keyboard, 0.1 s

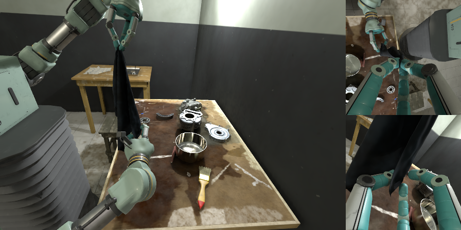R -106 372 490, -14 4 99, 99 -6 14, 21, tips 0 -18 147, 16 9 146, -16 9 146. L -164 69 530, -24 88 -40, -82 -41 -40, 0, tips 0 2 145, 6 -7 150, -7 -3 149. Camera 556, 3 51 86, 100 -5 0

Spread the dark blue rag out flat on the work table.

R> s2 z9 L> z49
